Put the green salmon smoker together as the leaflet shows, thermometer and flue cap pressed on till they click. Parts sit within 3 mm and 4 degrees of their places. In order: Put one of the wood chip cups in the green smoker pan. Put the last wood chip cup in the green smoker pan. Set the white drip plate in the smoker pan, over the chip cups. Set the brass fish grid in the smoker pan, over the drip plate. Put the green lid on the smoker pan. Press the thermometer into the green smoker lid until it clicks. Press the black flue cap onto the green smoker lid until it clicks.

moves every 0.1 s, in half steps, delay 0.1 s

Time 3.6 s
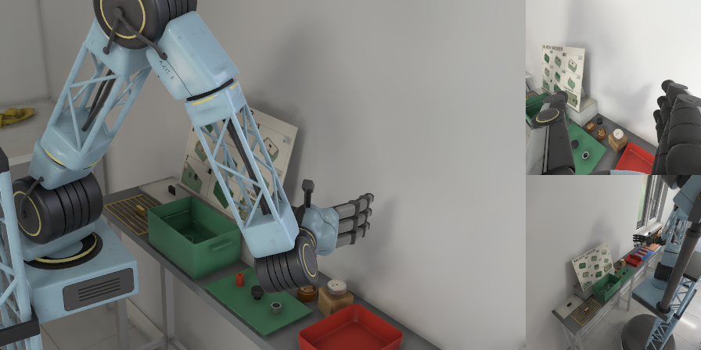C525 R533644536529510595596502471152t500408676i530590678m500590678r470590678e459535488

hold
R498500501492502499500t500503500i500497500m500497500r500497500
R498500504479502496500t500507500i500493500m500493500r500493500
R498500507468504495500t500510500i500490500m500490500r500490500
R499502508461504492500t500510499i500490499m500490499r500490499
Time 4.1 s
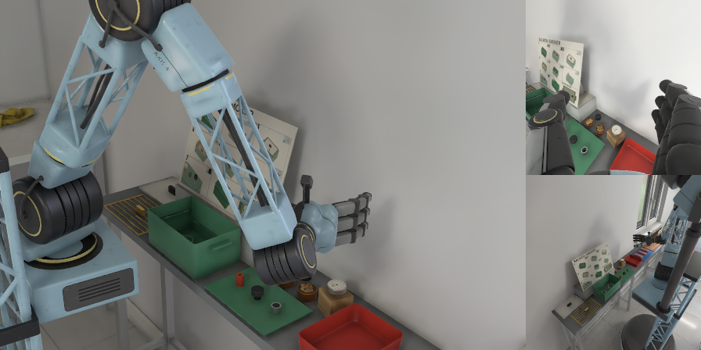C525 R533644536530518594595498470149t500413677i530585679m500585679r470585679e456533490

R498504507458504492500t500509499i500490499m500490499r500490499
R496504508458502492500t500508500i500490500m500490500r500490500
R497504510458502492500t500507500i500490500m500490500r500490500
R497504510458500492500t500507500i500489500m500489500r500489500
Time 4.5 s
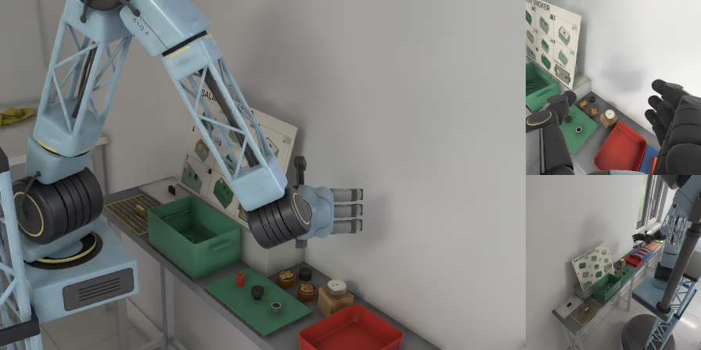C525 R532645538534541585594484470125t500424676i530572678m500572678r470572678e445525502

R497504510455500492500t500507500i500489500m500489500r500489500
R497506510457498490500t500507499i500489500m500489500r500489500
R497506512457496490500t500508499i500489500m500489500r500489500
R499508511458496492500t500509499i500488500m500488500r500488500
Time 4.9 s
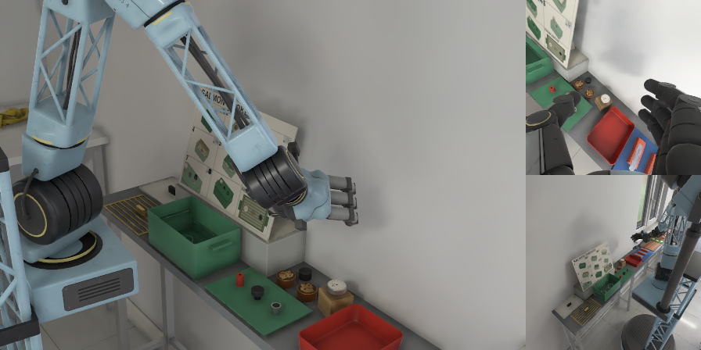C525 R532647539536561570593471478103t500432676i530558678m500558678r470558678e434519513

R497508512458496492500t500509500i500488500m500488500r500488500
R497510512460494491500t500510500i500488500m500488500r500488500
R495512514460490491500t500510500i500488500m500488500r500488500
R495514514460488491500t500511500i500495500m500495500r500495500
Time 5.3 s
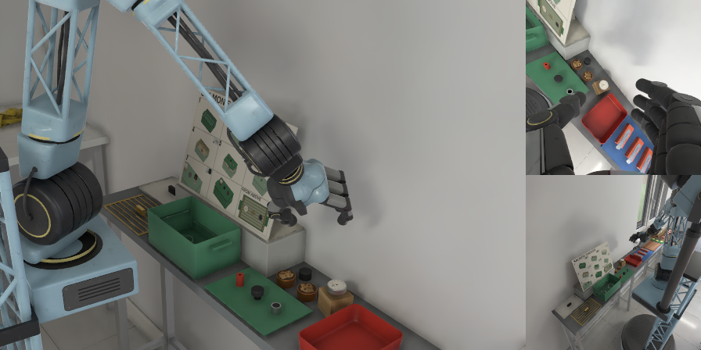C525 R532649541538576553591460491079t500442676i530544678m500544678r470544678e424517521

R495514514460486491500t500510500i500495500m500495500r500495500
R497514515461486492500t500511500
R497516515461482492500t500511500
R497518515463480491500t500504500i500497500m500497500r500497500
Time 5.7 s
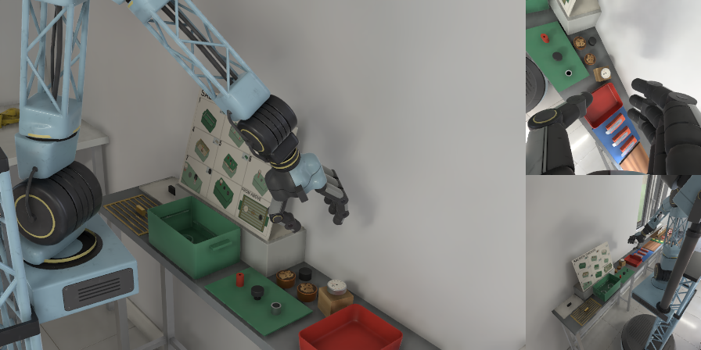C525 R531652543539586534589455511062t500453676i530538678m500538678r470538678e419516526

R495520516465478491500t500515497i500490498m500490498r500490498
R495520516467476493500t500502500i500499500m500499500r500499500
R495522516469472493500t500503500i500501500m500501500r500501500
R496524518472470494500t500498501i500505501m500505501r500505501
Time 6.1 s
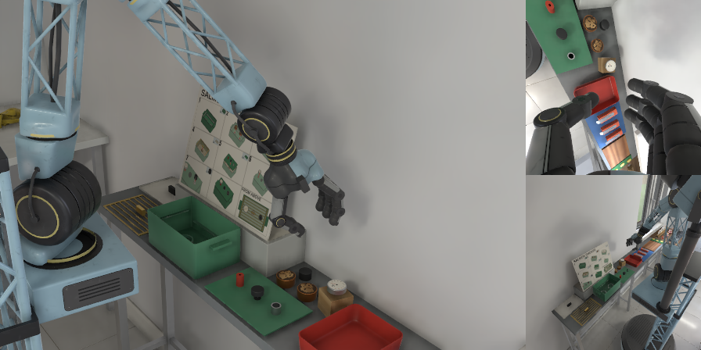C525 R530656546539590520582456536048t500462675i530533677m500533677r470533677e418515528

R495526516474468495500
R496524518475466494500
R494524518478464494500
R494526518479464496500
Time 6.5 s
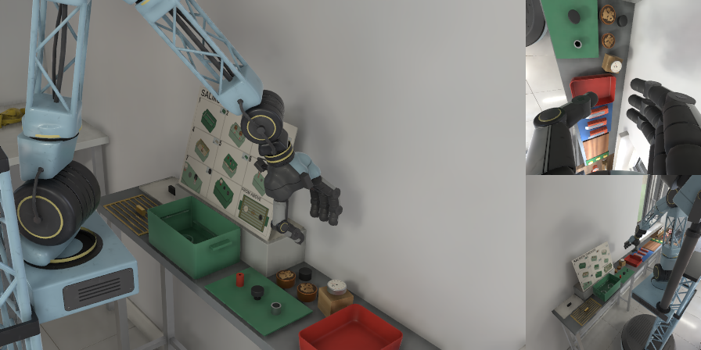C525 R530661550539591513569461561053t500461676i530537678m500537678r470537678e421516529

R494528518480464498500
R496528518482464496500
R495526516482464496500
R495526516482462496500
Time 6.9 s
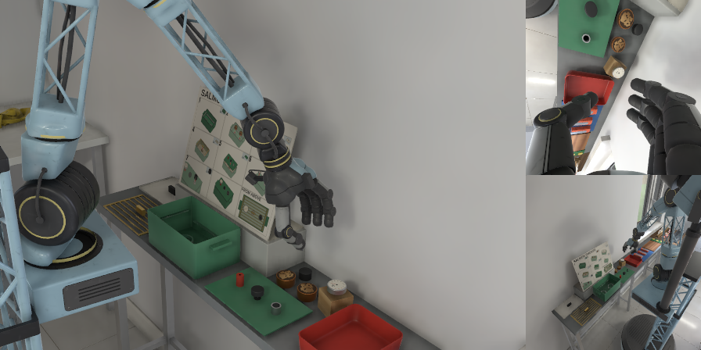C525 R529667553539592511550469581053t500461676i530537678m500537678r470537678e426517529

R496526518482462496500
R496526518482462496500
R495526519484462495500
R494526518485462497500
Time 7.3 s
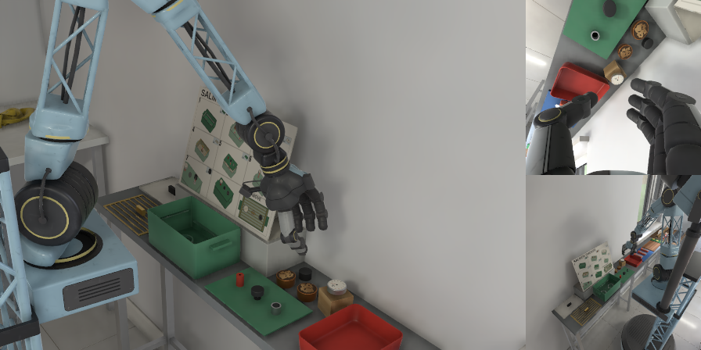C525 R528672557538592509526480595053t500461676i530537678m500537678r470537678e431518531

R495526516485462497500
R495526516486462495500
R494528518486462495500
R495526516486462495500
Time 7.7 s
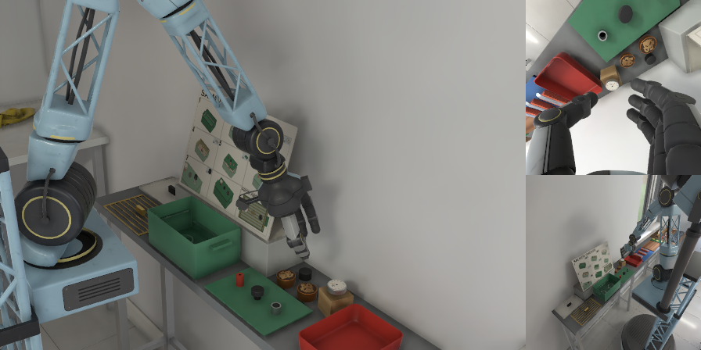C525 R527677561538592510499489599053t500461676i530537678m500537678r470537678e436519532

R495526516484460495500
R496526518484460495500
R496526518486464495500
R497522515489470499500
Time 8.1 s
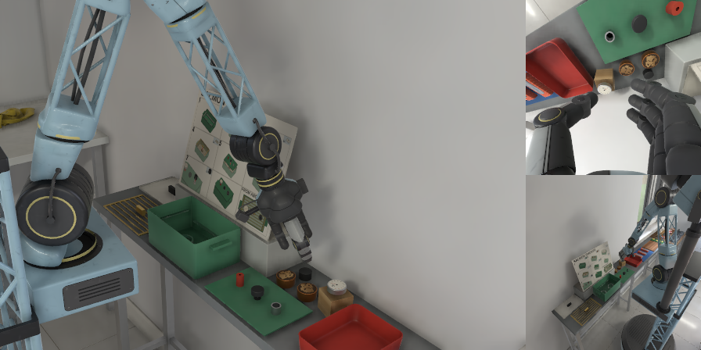C525 R526683564538592511472501596053t500461676i530537678m500537678r470537678e441521536

R497516510492478499500
hold
R498500501
hold
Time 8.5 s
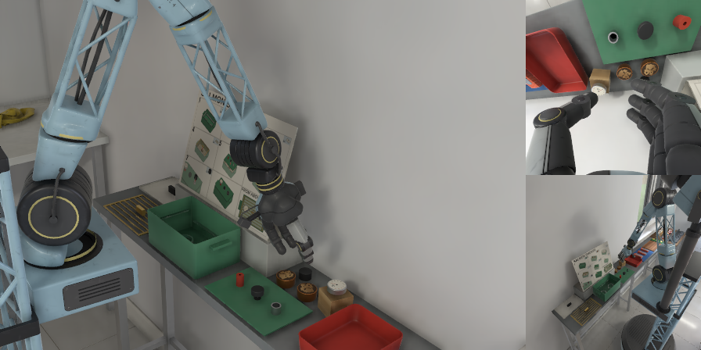C525 R525685566537592511460505591053t500461676i530537678m500537678r470537678e444522539

hold
R499506506497490500500
R497514510492480499500
R497520512489472499500
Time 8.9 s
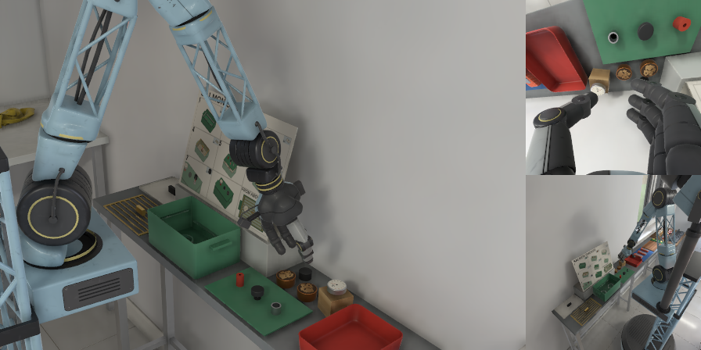C525 R525686567537592512456506590053t500461676i530537678m500537678r470537678e444522539

R498524517488466497500
R498524517486464498500
R496524518486464498500
R496524518486464498500
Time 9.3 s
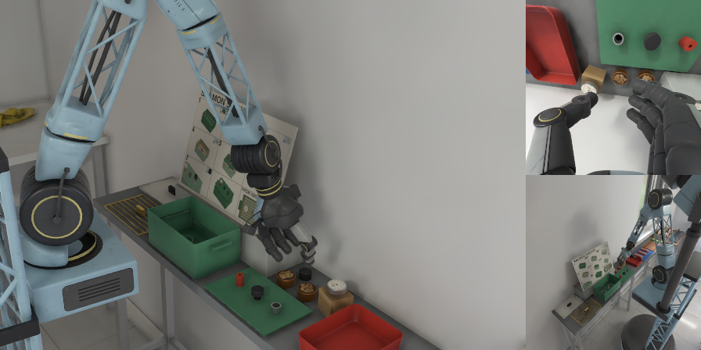C525 R524691570536593512437515576053t500461676i530537678m500537678r470537678e448524543

R495524516486464498500
R497524515486464498500
R496524518487464500500
R496524518486464501500
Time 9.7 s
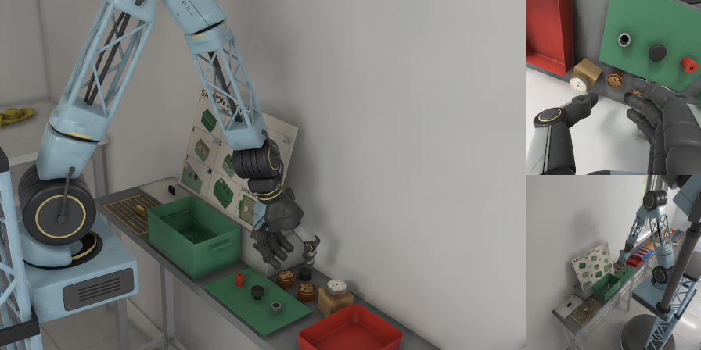C525 R524696573534593512420522556053t500461676i530537678m500537678r470537678e452526549

R497524515486464501500
R498524517487464503500
R496524518486464505500
R498524517485464507500
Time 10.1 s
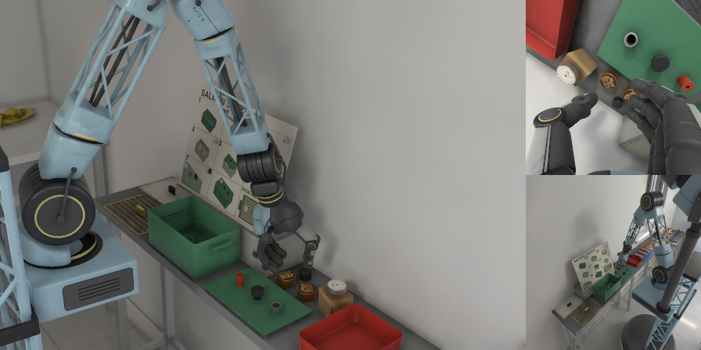C525 R523701577530595510409525532053t500461676i530537678m500537678r470537678e457529551

R498524517486464508500
R498524520486466511500
R498524517487468513500
R499524518487468515500
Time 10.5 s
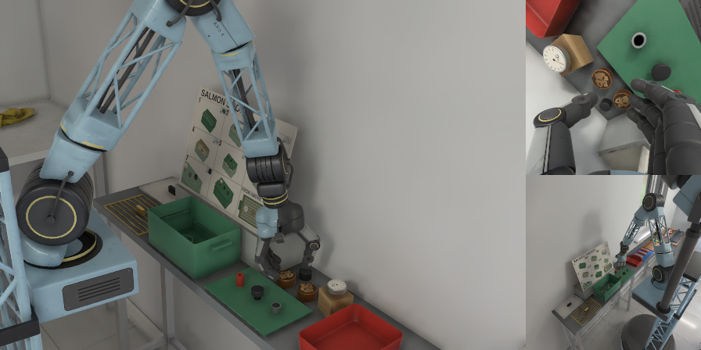C525 R522705580521597506402521506053t500461676i530537678m500537678r470537678e468533542

R497524522488468517500
R500524523488468520500
R502524522489470521500
R502526522489476521500
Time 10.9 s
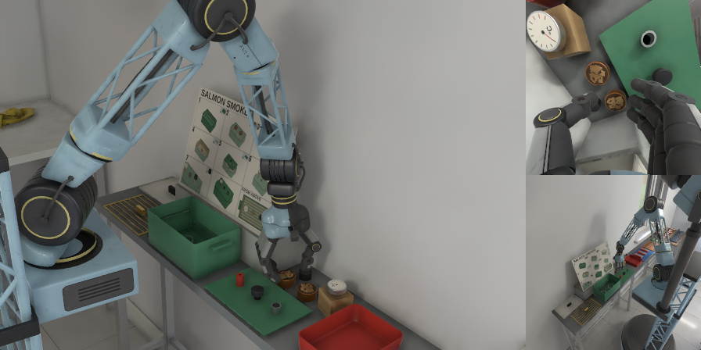C525 R522710584509600501402509483053t500461676i530537678m500537678r470537678e480541534

R501524517491480517500
R499516511495488509500
R500506503498496504500
hold
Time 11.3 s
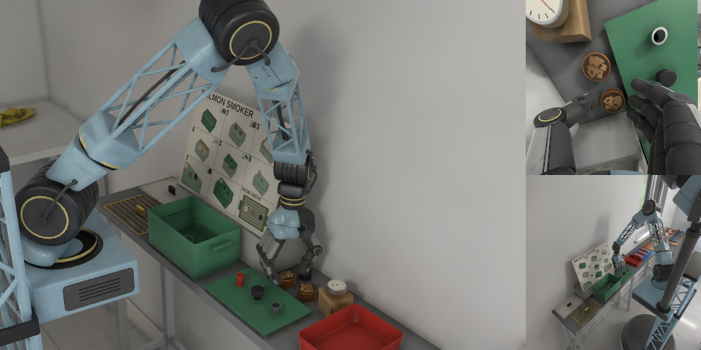C525 R522714587499600496404498471053t500461676i530537678m500537678r470537678e491551531

R500500500
hold
R501506502500498500500
R501520502
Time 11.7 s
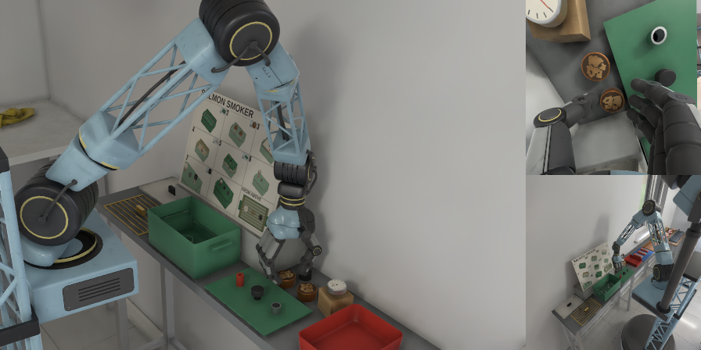C525 R522714587499600496404497471053t500461676i530537678m500537678r470537678e491551531

R500528503500496503500
R500526503t500505500i500497500m500497500r500497500
R500518500t500501500i500499500m500499500r500499500
Rt500503500i500498500m500498500r500498500
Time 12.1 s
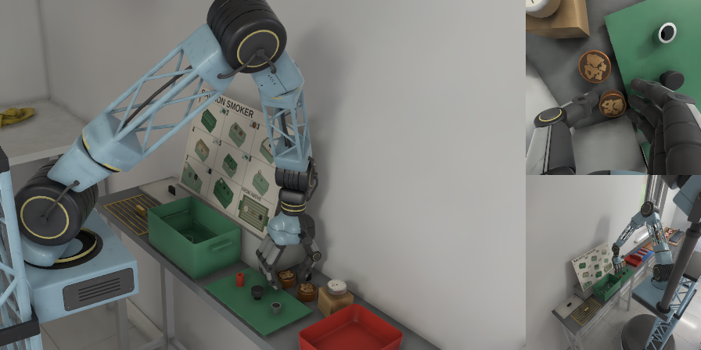C525 R522719588497600495405496469050t500463676i530536678m500536678r470536678e494554532

R500502500t500500501
hold
Rt500503500i500497500m500497500r500497500
Rt500506500i500494500m500493500r500494500
Ri500491500m500490500r500491500
Rt500506500i500495500m500490500r500495500
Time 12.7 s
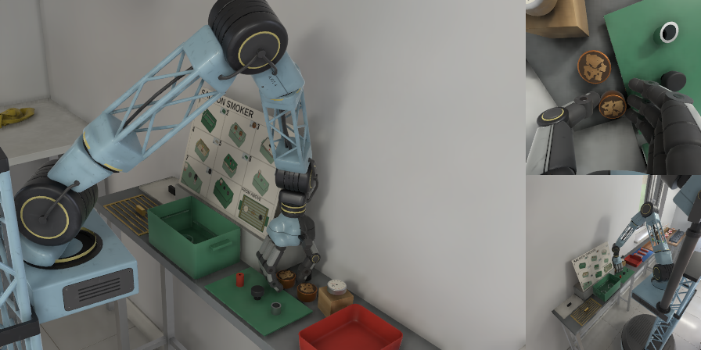C525 R522720587497600495405496469045t500465676i530533678m500534678r470533678e495555532

Rt500501500i500495500m500495500r500500499
Rt500505498i500499499m500499499r500498499
Rt500512496i500496498m500496498r500494498
Rt500519494i500493498m500492498r500490498
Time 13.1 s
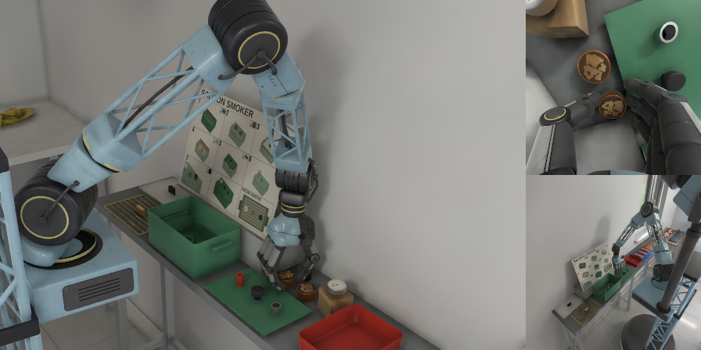C525 R522720587497600495405496469039t500467677i530526678m500530678r470530678e495555532

Rt500519493i500493498m500490497r500489497
Rt500518494m500489497r500488497
Ri500497499m500488497r500486497
hold
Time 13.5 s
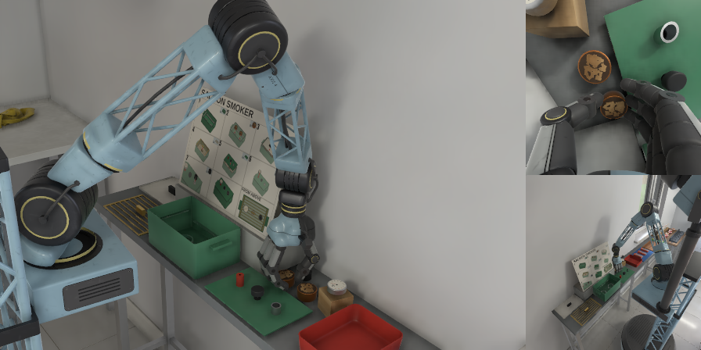C525 R522720588497600495405496469036t500471675i530519675m500530678r470530678e495555532

hold
R498486497
R492468493500498500500
R474448482500488500500
R453440473501480502500
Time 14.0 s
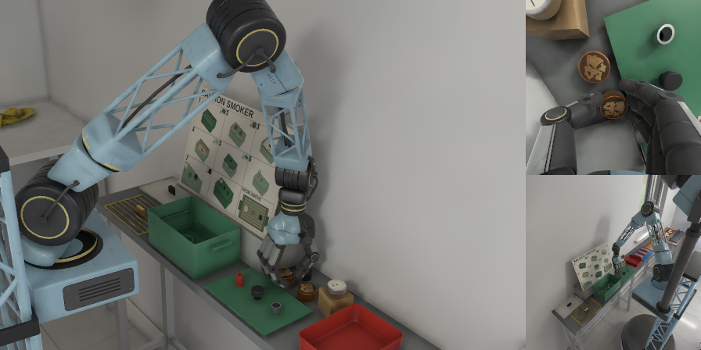C525 R521717587497600495405496469036t500471675i530518675m500530678r470530678e493553531

R431434470501472502500
R416434477500468503500
R407436494498464501500
R406440513498462501500
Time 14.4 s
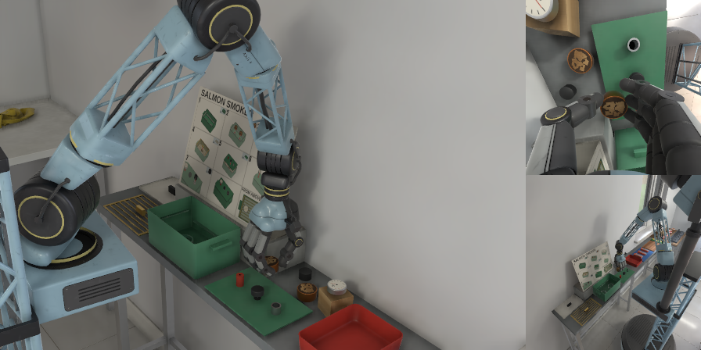C525 R509704582498600496412496453036t500471675i530518675m500531678r470530678e480542524

R410446534498460501500
R418452551500460503500
R426462571500460503500
R431470581500460503500
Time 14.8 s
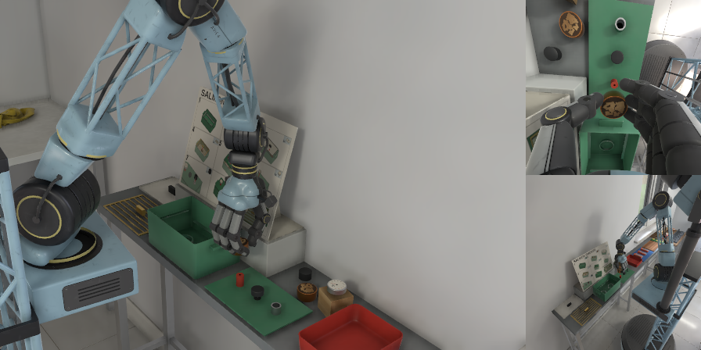C525 R491693587500600494428496431036t500471675i530518675m500531678r470530678e467532525

R432478588500460503500
R434484592501460502500
R434492594501460502500
R433498593501460502500
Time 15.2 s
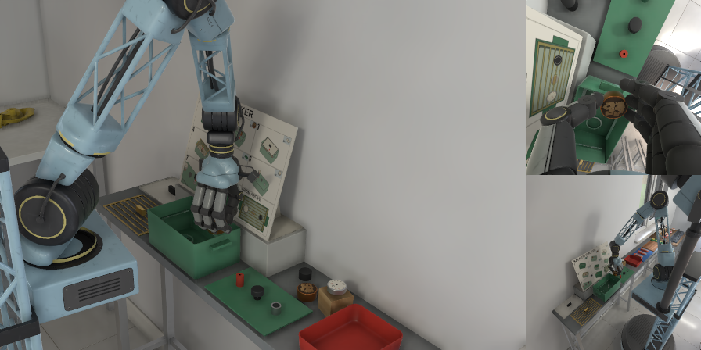C525 R478688604501600494449495414036t500471675i530518675m500530678r470530678e466532533

R433500593501460502500
R433500593501460502500
R433502593500460500500t500516495m500487497
R436508590500462500500
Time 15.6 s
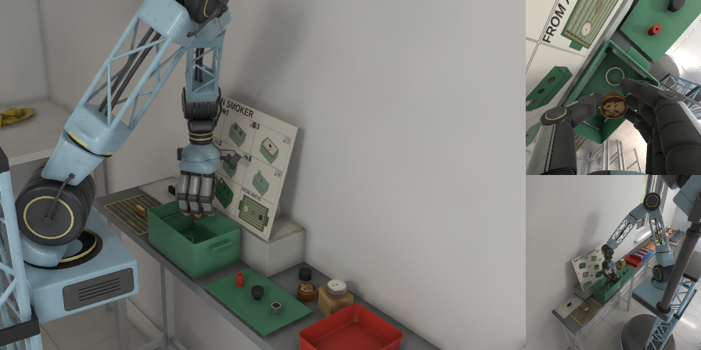C525 R464688622502600494475495403036t500471675i530518675m500530678r470530678e471536546

R448518571501470502500
R467526546501480502500
R486520521
hold
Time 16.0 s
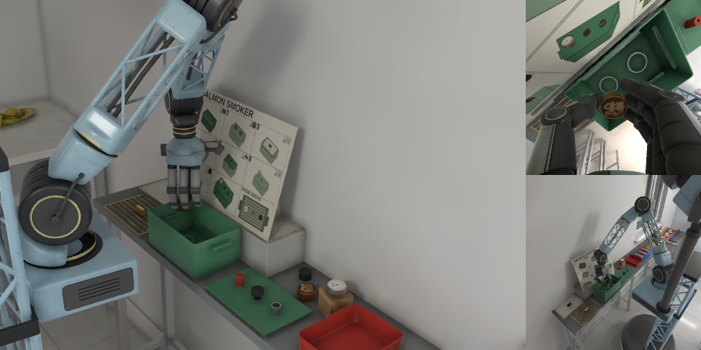C525 R454691637503600494496494400036t500471675i530518675m500530678r470530678e476543560

R500500500502500499500
hold
hold
R500524500504500499500
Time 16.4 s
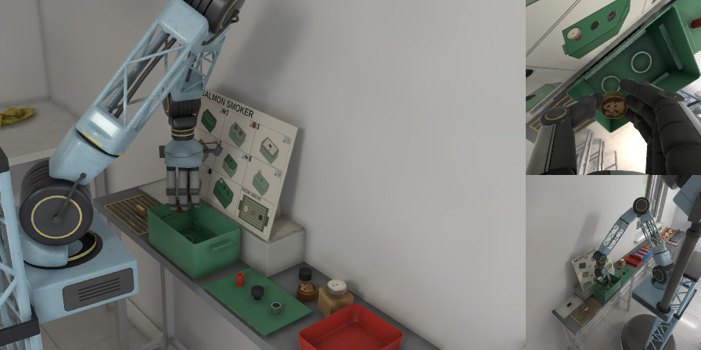C525 R453692638504600495498495400036t500471675i530518675m500530678r470530678e476544561

R500550497506502498500
R500574497506502498500
R500578500
R500578500
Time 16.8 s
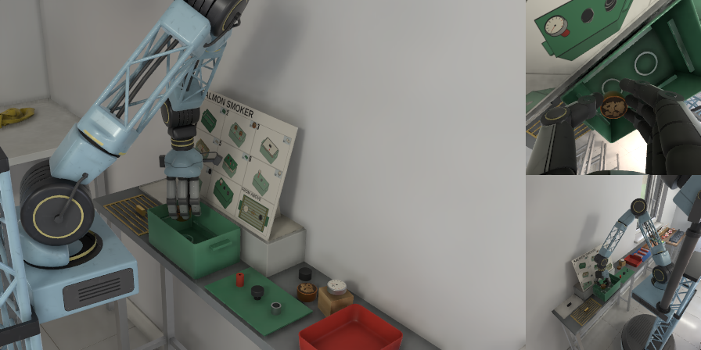C525 R454701638505600498497498400036t500471675i530518675m500530678r470530678e477546566

R500572500
R500558500
R499542498
R502520499
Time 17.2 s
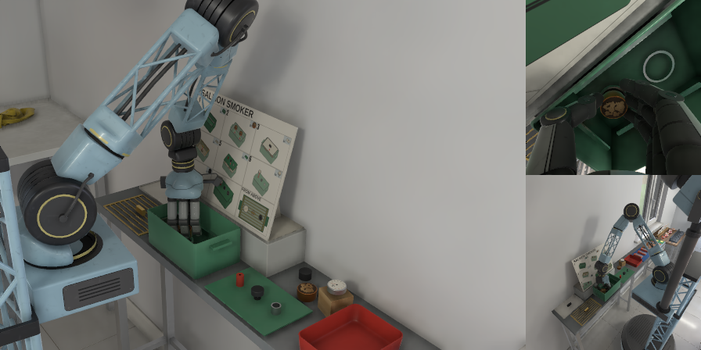C525 R453716638504600498497498400036t500471675i530518675m500530678r470530678e481554576

Rt500515496r500485496
hold
hold
R500502500t500508498m500494499r500493498
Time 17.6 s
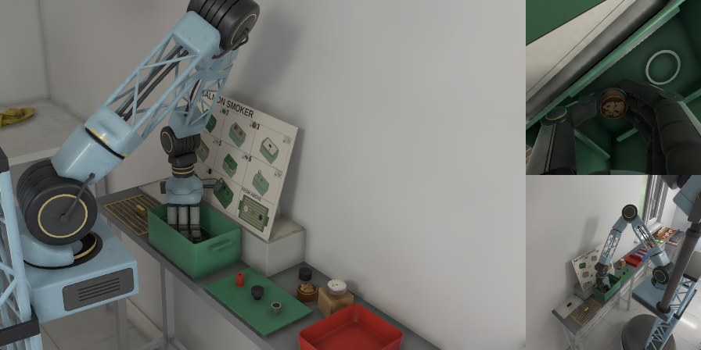C525 R453718638505600498497498400036t500471675i530518675m500530678r470530678e481556578

R500504500t500500499m500500501r500500501
Ri500501500m500501500r500501500
Rt500500499r500501500
Rt500499500i500502500m500501499
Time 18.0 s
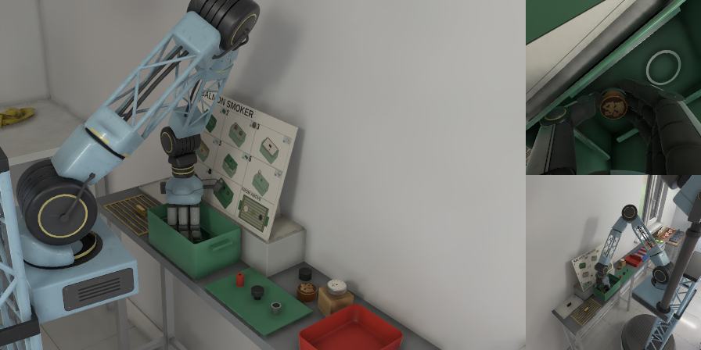C525 R454718638505600498497498400039t500469675i530518675m500531679r470531679e482556578

Ri500502500m500501500r500501500
Rt500495500i500506501m500505500r500505500
R500492500t500494500i500512502
R500474500i500512502r500503499
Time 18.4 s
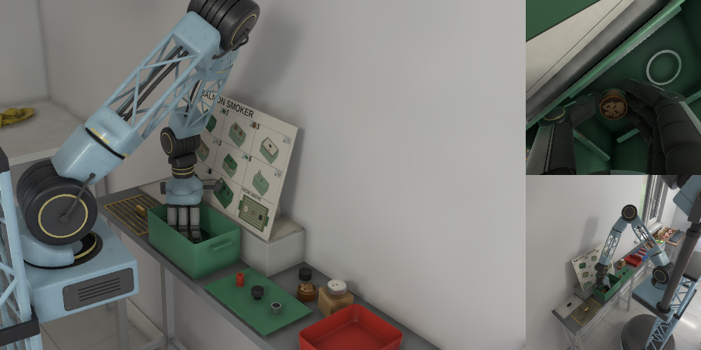C525 R453719638505600498497498400042t500468675i530521675m500533678r470533679e481556578

R502456499t500498501i500509502m500501500r500500499
R502444499i500505501m500498500r500499500e491470459
R505434494502502499500m500498500r500499500e484460447
R512424483508506497500
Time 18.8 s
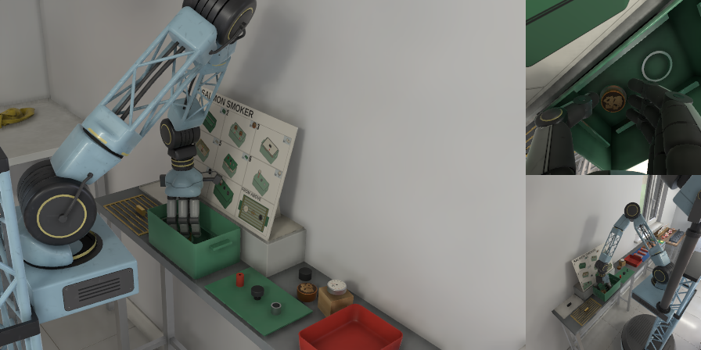C525 R454711638505600498497499400050t500463676i530533678m500536678r470536678e480551573

R521416471512510496500i500501500
R527414463514514495500
R533418461515516493500
R538428458518520494500
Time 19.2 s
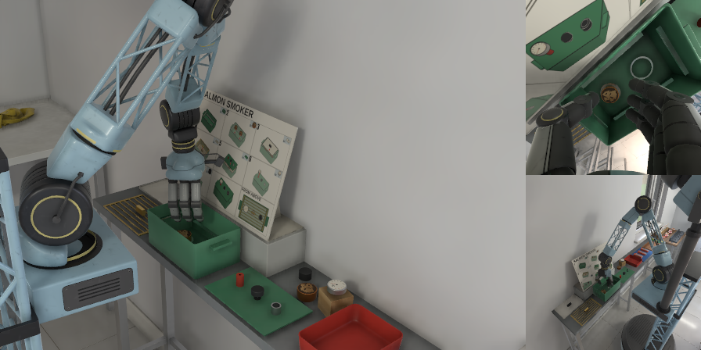C525 R457695633508600505491506401048t500463676i530534678m500535678r470535678e470538557

R543440451518524494500
R549462449516530495500
R555484450515536496500
R556502449513538500500
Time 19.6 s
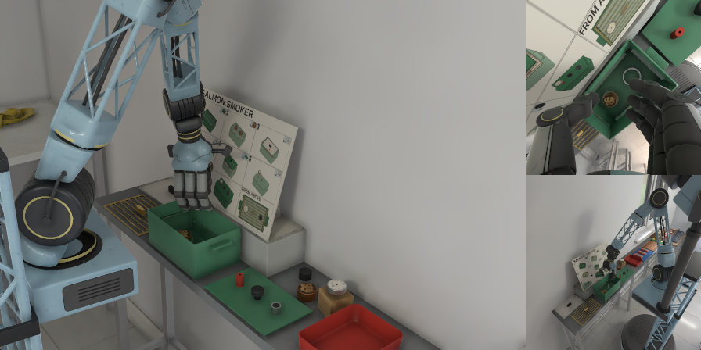C525 R466683624514598515475518405048t500463676i530534678m500535678r470535678e453526541

R559508449511540501500
R561506448510540503500
R559498446507542502500
R559492442505542504500
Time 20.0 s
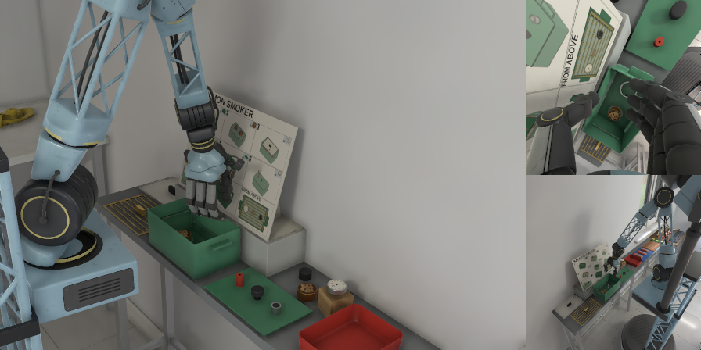C525 R478684614518597519450525417048t500463676i530534678m500535678r470535678e447523536

R556492436505540504500
R555496434504540505500
R552500434504540505500
R549508436504542505500
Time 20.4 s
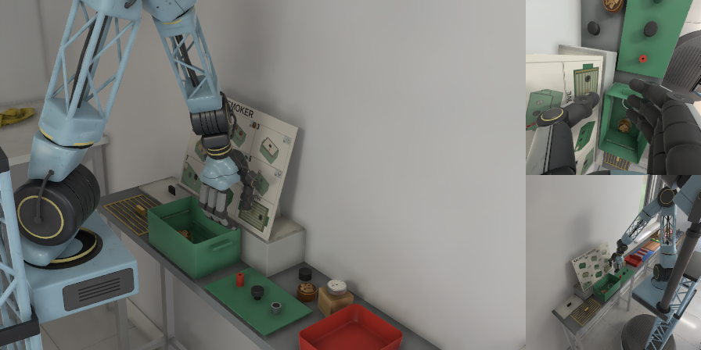C525 R489682602520596517428526435048t500463676i530534678m500535678r470535678e444521530

R549516439505542504500
R551526445504542502500
R556534454506540501500
R562542462506540501500
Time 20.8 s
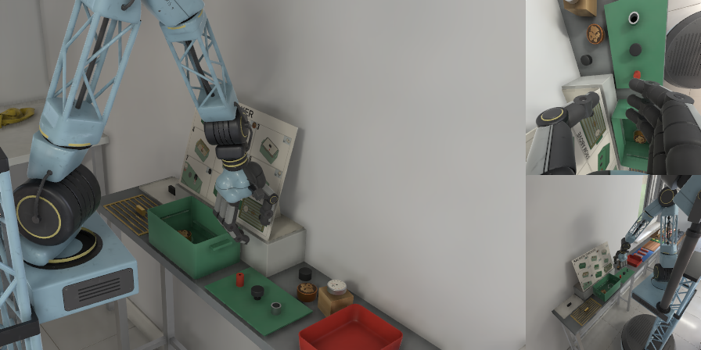C525 R499685590522597515412526460048t500463676i530534678m500535678r470535678e446522528

R568546470507540502500
R573548476505542504500
R576550481504542505500
R575550485503540508500
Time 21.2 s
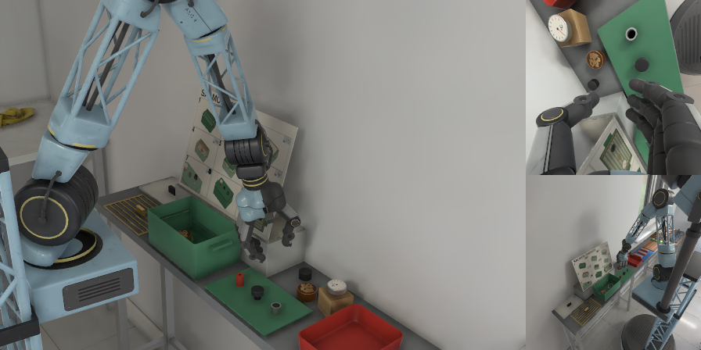C525 R512695583523596513404525487048t500463676i530534678m500535678r470535678e457527533

R573548489501538512500
R564548491498538514500
R553550497496536518500
R540548502495532519500
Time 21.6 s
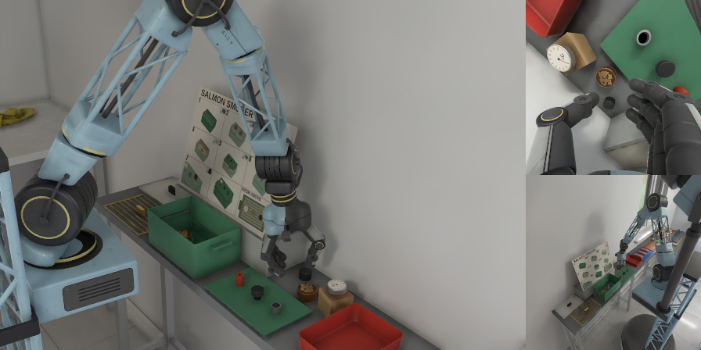C525 R527705580518598508402517514048t500463676i530534678m500535678r470535678e474537533

R531544504494528518500
R520530502494518512500
R507514502496508505500
R502502499
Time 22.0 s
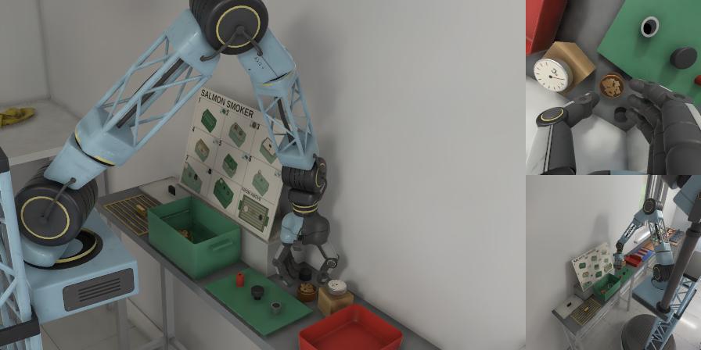C525 R533714580507600502405506532048t500463676i530534678m500535678r470535678e487547532

hold
hold
R506508501498508504500
R510518503496514511500
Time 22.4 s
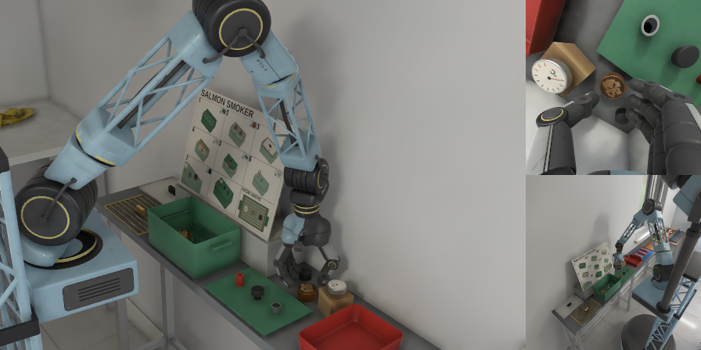C525 R533714580507600501406506533048t500463676i530534678m500535678r470535678e487548532

R510530503
R506534501498504504500
R499522498
hold
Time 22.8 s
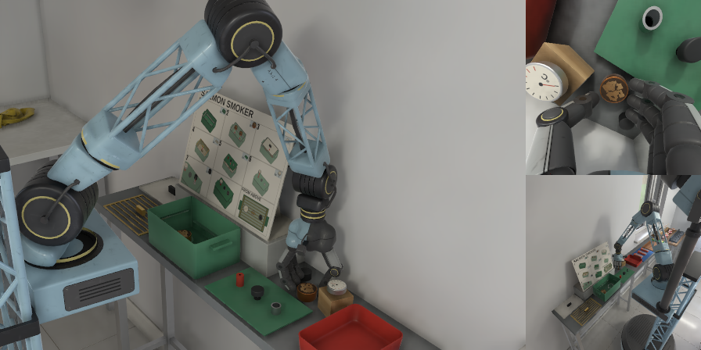C525 R535719580501600499408502539048t500463676i530534678m500535678r470535678e493553533

R500502500
Rt500502500i500499501m500498500r500498500
Rt500506500i500496501m500495500r500495500
Ri500493500m500492500r500492500
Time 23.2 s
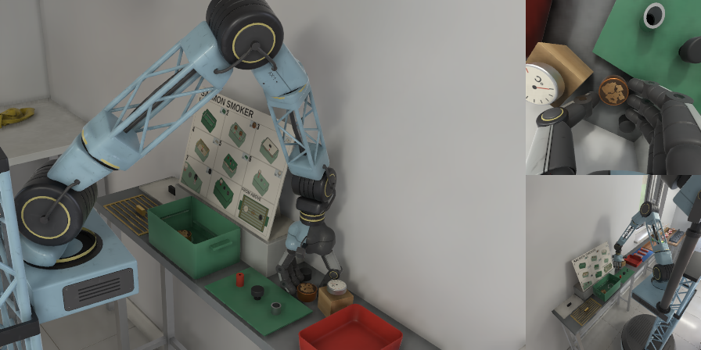C525 R535720581502600499408502539046t500464676i530533678m500534678r470534678e493553534

Rt500506500i500495500m500495500r500495500
Rt500501500i500499500m500499500r500495500
Ri500499500m500499500r500499500
Rt500508498i500495499m500495499r500497500
Rt500516495i500491498m500491498r500494498
